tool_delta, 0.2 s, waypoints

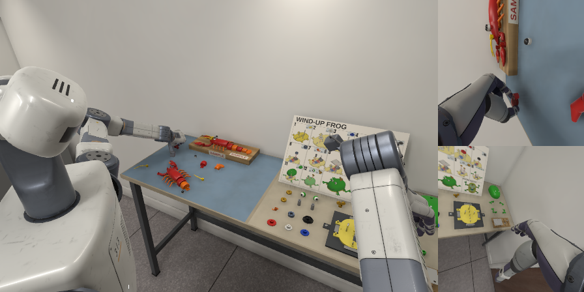R 314 396 364, 0 100 0, 96 0 29, 96, tips 15 -12 123, 21 106 124, 4 106 125, -13 107 122, -28 104 102. L -260 650 1226, -37 71 60, -85 0 -53, 10, tips 16 -30 124, 15 -64 125, 6 -45 63, -10 -43 56, -22 -41 51. Base. Camera 685, -2 48 88, 100 3 0

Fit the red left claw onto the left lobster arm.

R500500500500500500500 L533550469499500499490t501491498i501509498m500500501r500500500l500500500 B500500500
